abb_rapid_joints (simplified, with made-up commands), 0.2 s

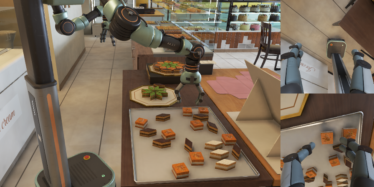R joints -2 48 65 51 -72 24, 361 -592 76, 0 0 -100, 73 -68 0, 64, tips 0 -41 146, 12 40 146, -12 40 147. L joints 7 -4 108 -5 -115 89, 436 218 202, 0 0 -100, 0 -100 0, 126, tips 0 75 145, 12 -74 147, -12 -74 147. Torso joints 945. Base. Camera -428 -1211 546, 58 71 -41, 78 -63 1
T_ROB_R: MoveAbsJ [-2.3,47.7,65.5,51.2,-71.7,24.2], v10, fine, tool0;
T_ROB_R: g_MoveTo 64.3;
T_ROB_R: Set_thumb [0.0,-41.3,145.9];
T_ROB_R: Set_index [11.5,40.1,146.4];
T_ROB_R: Set_middle [-11.5,40.1,146.8];
T_ROB_L: MoveAbsJ [6.7,-4.3,108.2,-4.7,-114.9,88.5], v10, fine, tool0;
T_ROB_L: g_MoveTo 126.1;
T_ROB_L: Set_thumb [0.0,75.1,145.4];
T_ROB_L: Set_index [11.5,-74.1,146.5];
T_ROB_L: Set_middle [-11.5,-74.1,146.5];
Set_torso [945.0];
Set_base [0.0,0.0,0.0];

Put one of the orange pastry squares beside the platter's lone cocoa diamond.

T_ROB_R: MoveAbsJ [0.9,44.1,59.2,48.1,-69.4,20.8], v150, fine, tool0;
T_ROB_R: g_MoveTo 41.0;
T_ROB_R: Set_thumb [0.0,-28.8,146.0];
T_ROB_R: Set_index [11.5,27.7,146.4];
T_ROB_R: Set_middle [-11.5,27.7,146.8];
T_ROB_L: MoveAbsJ [6.8,-4.2,108.1,-4.6,-114.9,88.6], v10, fine, tool0;
